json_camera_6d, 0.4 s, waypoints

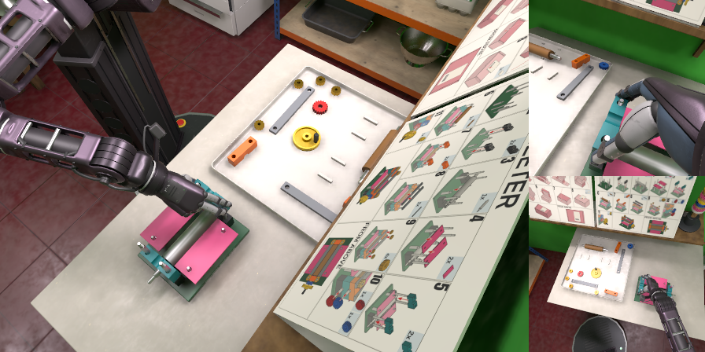R -114 36 749, 33 11 94, 77 55 -33, 81, tips 12 -7 104, 20 88 105, 5 87 105, -8 36 47, -18 35 43. Base. Camera 802, -4 -48 -88
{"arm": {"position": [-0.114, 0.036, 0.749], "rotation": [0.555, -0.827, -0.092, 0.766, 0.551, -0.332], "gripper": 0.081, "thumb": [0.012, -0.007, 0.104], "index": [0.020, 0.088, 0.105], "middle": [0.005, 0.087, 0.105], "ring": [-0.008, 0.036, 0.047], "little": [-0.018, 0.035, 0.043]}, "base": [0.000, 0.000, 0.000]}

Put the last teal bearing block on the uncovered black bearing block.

{"arm": {"position": [-0.113, 0.058, 0.788], "rotation": [0.556, -0.826, -0.091, 0.765, 0.552, -0.332], "gripper": 0.066, "thumb": [0.013, 0.011, 0.107], "index": [0.020, 0.078, 0.108], "middle": [0.004, 0.077, 0.106], "ring": [-0.008, 0.037, 0.046], "little": [-0.018, 0.035, 0.043]}, "base": [0.000, 0.000, 0.000]}
